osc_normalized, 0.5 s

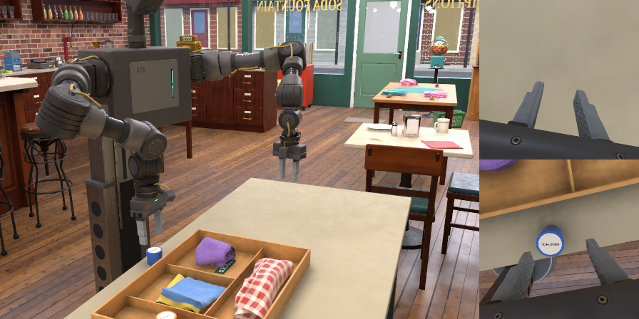R 395 -281 95, 3 1 -100, 26 -97 0, 68. L 505 270 152, 0 0 -100, 100 0 0, 40. Base. Camera 1357 -1106 657, -59 76 -26, 79 61 0

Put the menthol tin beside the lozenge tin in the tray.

[-0.048, 0.063, -0.414, -0.012, 0.025, -0.001, -0.24, 0.000, 0.000, 0.000, 0.000, 0.000, 0.000, 0.28, 0.000, 0.000, 0.000]
